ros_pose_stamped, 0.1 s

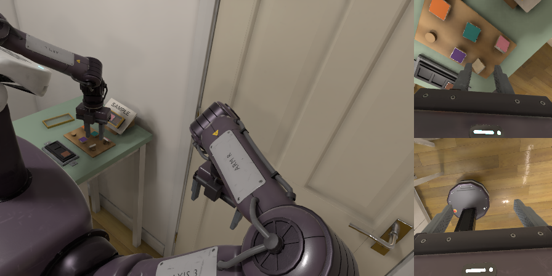R 390 -211 1097, 0 0 -100, 0 -100 0, 110. L 468 382 923, -6 -4 -100, 53 -85 0, 39. Base. Camera -35 -396 1663, 68 40 -61, 60 -78 17
right_pose: {position: {x: 0.3904, y: -0.2105, z: 1.0971}, orientation: {x: 1.000, y: 0.000, z: 0.000, w: 0.001}}
right_gripper: {position: 0.1100}
left_pose: {position: {x: 0.4683, y: 0.3820, z: 0.9233}, orientation: {x: 0.960, y: 0.276, z: -0.035, w: 0.009}}
left_gripper: {position: 0.0394}
base: {forward: 0.0000, left: 0.0000, turn_left: 0.000}

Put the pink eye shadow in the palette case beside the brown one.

right_pose: {position: {x: 0.3906, y: -0.2099, z: 1.0970}, orientation: {x: 1.000, y: 0.000, z: 0.000, w: 0.000}}
left_pose: {position: {x: 0.4999, y: 0.3777, z: 0.9212}, orientation: {x: 0.989, y: 0.140, z: -0.041, w: 0.006}}
base: {forward: 0.0000, left: 0.0000, turn_left: -0.001}
